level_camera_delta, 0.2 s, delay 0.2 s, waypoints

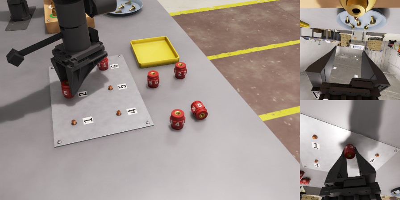R -193 409 557, 1 100 1, -74 0 68, 27. L -162 328 1043, 89 46 4, -2 -7 100, 75. Camera 435, -1 63 78, 100 2 0

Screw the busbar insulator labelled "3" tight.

R501500498500602500497 L500500500500500500500
